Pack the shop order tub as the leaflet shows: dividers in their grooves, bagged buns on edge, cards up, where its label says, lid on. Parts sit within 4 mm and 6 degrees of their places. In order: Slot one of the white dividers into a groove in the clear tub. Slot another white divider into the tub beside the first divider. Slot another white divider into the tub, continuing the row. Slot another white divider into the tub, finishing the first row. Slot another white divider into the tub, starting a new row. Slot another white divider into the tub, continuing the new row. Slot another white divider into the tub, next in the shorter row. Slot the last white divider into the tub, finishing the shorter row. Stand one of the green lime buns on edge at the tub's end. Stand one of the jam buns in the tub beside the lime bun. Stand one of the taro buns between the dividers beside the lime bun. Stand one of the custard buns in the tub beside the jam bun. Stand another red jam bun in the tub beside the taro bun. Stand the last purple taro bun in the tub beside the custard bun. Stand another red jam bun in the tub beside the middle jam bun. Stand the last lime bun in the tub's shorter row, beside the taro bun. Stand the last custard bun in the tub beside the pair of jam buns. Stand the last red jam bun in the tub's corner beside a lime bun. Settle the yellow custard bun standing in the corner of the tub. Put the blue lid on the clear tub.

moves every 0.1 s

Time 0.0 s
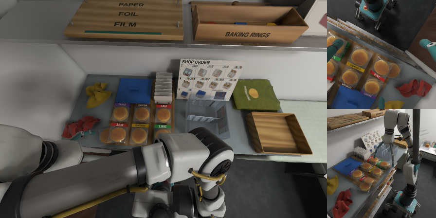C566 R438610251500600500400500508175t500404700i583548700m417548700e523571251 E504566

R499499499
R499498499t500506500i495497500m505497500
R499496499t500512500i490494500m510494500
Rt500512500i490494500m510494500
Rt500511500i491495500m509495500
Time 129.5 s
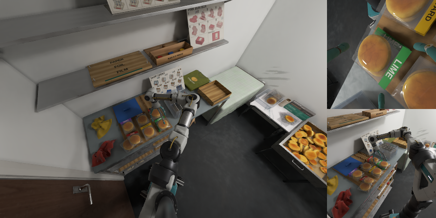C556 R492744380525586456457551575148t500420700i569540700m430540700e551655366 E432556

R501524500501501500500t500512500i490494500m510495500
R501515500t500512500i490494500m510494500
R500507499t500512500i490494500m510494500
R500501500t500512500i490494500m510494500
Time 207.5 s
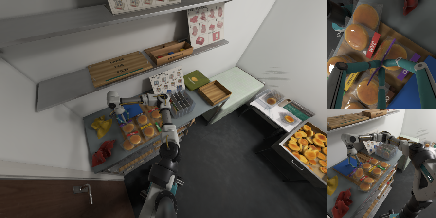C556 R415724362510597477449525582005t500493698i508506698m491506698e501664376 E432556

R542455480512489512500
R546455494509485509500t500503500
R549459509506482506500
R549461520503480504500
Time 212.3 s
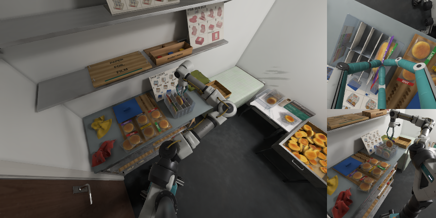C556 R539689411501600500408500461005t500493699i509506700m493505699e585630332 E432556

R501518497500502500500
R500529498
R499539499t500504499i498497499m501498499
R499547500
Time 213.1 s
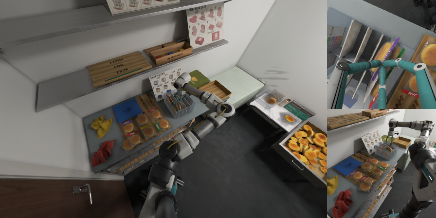C556 R539716412500600499407500463004t500493700i507507699m493506698e586636332 E432556

R497539502
R499530500i501497500m499498500
R499522499t500503499
R499513500
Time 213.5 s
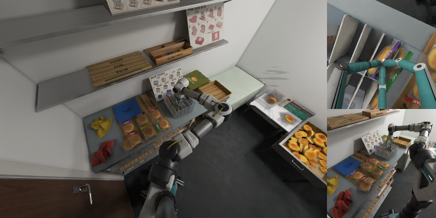C556 R539728413501600499407500463005t500493700i508507699m494506699e585638334 E432556

R499507500i500498500
hold
hold
Ri499497499
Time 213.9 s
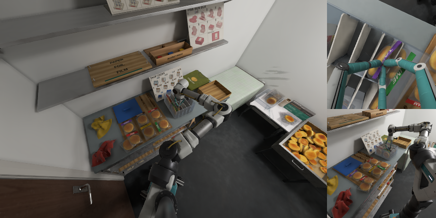C556 R539730413501600500407500463006t500493699i508507700m493507699e585638335 E432556

hold
Rm500497500
Rt500504499i498497499m501497500
hold
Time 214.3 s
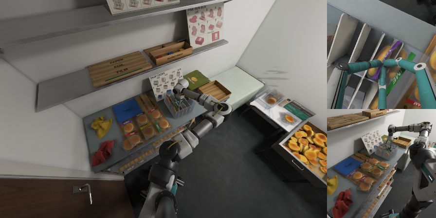C556 R539730413501600500407500463006t500493700i508507699m493507699e585638335 E432556

hold
R499490500
R499480500t500503499i499497499m500497499
R499470499
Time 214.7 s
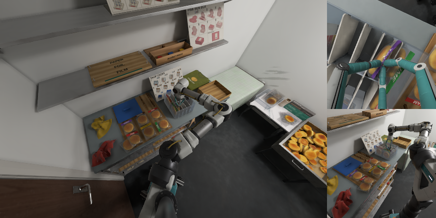C556 R539727413500600500407500463005t500493700i508507699m493506699e585638334 E432556

R499464499m499498500e500497499
R499460499i500498500e499499501
R499458499i499497500m500498500
R499458499
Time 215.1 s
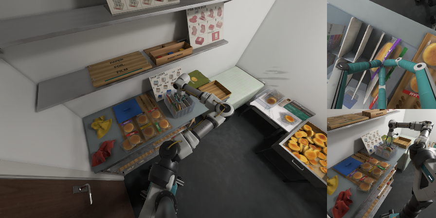C556 R539715413500600500407500463006t500493700i508507699m492506699e586636333 E432556

R499457499
R499457499
R499457499t500503499i500498499m501498499
R499458498
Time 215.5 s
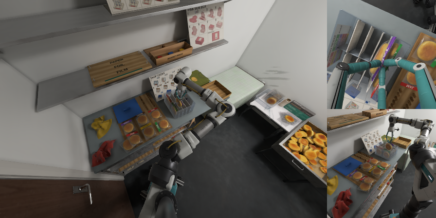C556 R538702413500600500407500463006t500493700i508506699m492506699e585633333 E432556

R499460498
R499464498
R499470499t500504499i498498499m502497499
R499480499i498497499
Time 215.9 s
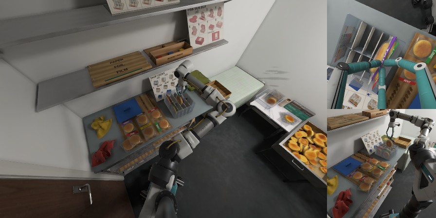C556 R538688413500600500407500463006t500493700i508506699m492506699e584630333 E432556

Rm503497499
hold
Rt500504499i499498500m501498500
hold
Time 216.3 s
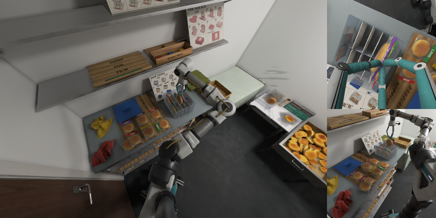C556 R538686413500600500407500463005t500493700i508506699m493506699e583630333 E432556

Rt500503499i499499500m500498500
hold
hold
hold
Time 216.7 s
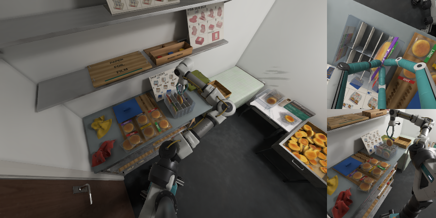C556 R538686413501600500407500463006t500493700i509506699m492506699e583630333 E432556

R499501497500498500500
R499504496500497500500
R500506495501496500500m500498500
R500507495501496500500
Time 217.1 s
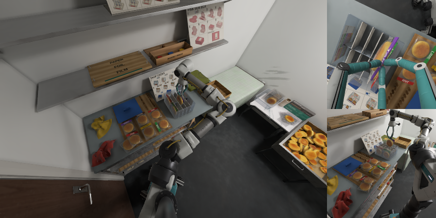C556 R538687412501600500408500460006t500493700i509506699m492506700e584630333 E432556

R500507495500496500500
R499508495500496500500
R499514496
R499521497
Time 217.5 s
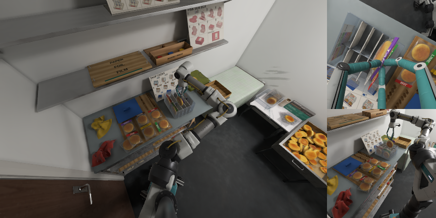C556 R539691411501600500410501456006t500493700i509506700m492506700e585631331 E432556

R499533498
R499542499e502514503
R499549500
R498551501
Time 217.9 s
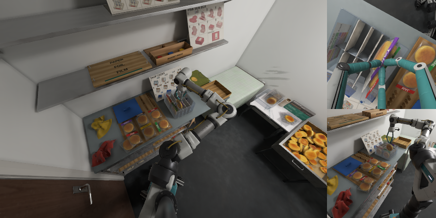C556 R539702411501600500410500456006t500493700i509506700m492506700e586635331 E432556

R497550503
R496548504
R497543503
R499536501
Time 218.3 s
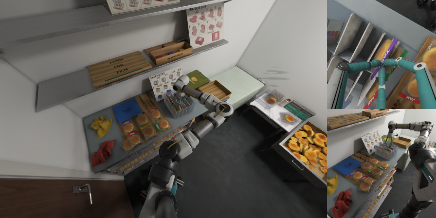C556 R538720412501600500410500456006t500493700i509506700m491506700e586637333 E432556

R499526499e498510506
R499518499
R499510499
Rm501499499
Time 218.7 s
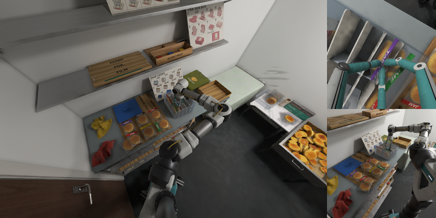C556 R538729413500600500410500456006t500493700i509506700m491506700e585640334 E432556

hold
hold
hold
hold
R499497499
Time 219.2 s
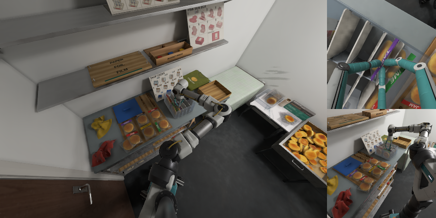C556 R538730413501600500410501456006t500493700i509506700m492506699e585640334 E432556

R499496499t500500499i500499500m499499500
R499495498t500495500i503500500m497501500
R500495498t500491500i505502500m495502500
R500491499t500492500
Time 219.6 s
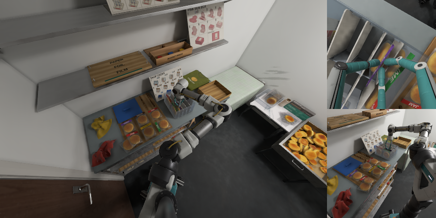C556 R538729413501600500410501456013t500488700i512507700m489507699e586639334 E432556

R499487499m497501500
R499483499
R499481499
R499486499
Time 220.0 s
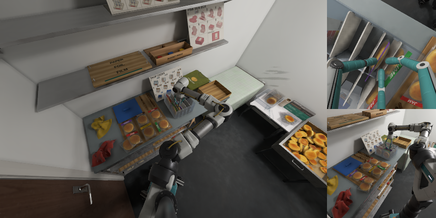C556 R538724413501600500410501456020t500483700i514508700m486508699e586638333 E432556

R499491499
hold
hold
hold
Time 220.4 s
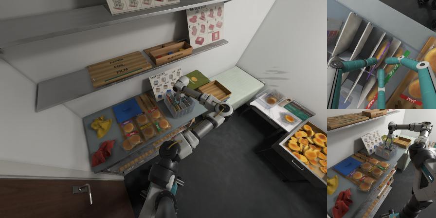C556 R538722413500600500410501456020t500483700i514508700m486508699e586638333 E432556

hold
hold
hold
hold
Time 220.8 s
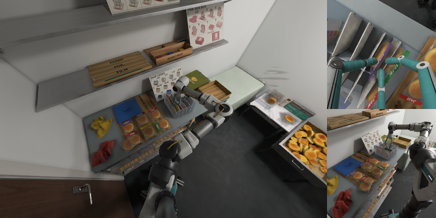C556 R538722413501600500410501456020t500483700i514508700m486508699e586638333 E432556

R498506503
R497513506500501500500
R497520506
R498521503
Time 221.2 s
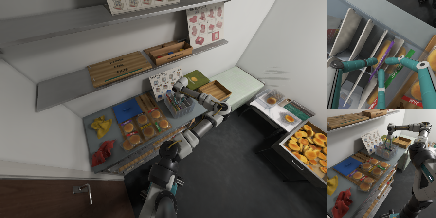C556 R537727415500600500410500457020t500483700i514508700m486508699e585639335 E432556

R499514500
hold
R499501498
hold
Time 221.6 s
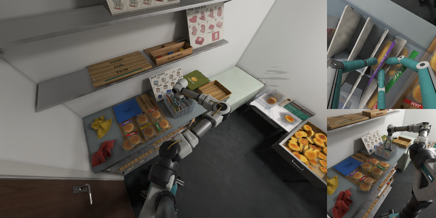C556 R537730415500600500410500457020t500483700i514508700m486508699e584639336 E432556

hold
hold
Rt500505500i495497500m504498500
hold
Rt500505500m504498500
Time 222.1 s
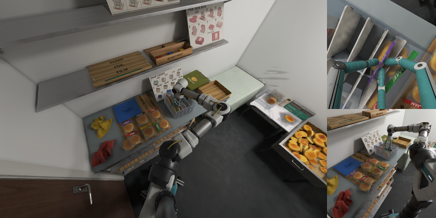C556 R537730414500600500410500457011t500488700i510506700m489506699e584639336 E432556

Ri498499499
Rt500503499i496498499m504498499
Rt500502500i498499500m502499500
Rt500503499i497498499m503498499
hold
Rt500503499i497498499m503498499
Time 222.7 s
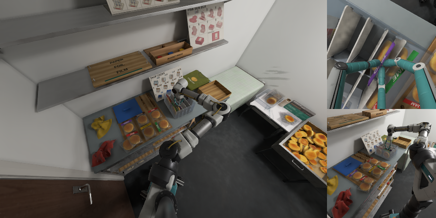C556 R537730414500600500410500457004t500491699i507505699m493505699e584639336 E432556

hold
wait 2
R499497499
R499495499
R500493499
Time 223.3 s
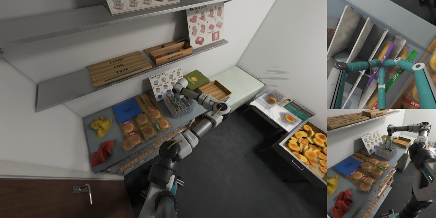C556 R537729414500600500410500457004t500491699i507505699m493504699e584639336 E432556

R500491498
R500491497
R500492496500499500500
R500494495
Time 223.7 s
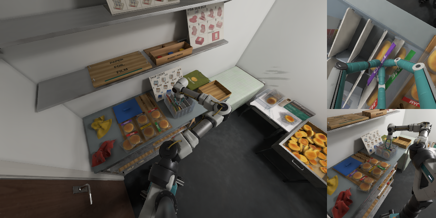C556 R537727414501600500410501456004t500491699i507505699m493504699e585638335 E432556

R500496495500498500500
R500498495
hold
hold
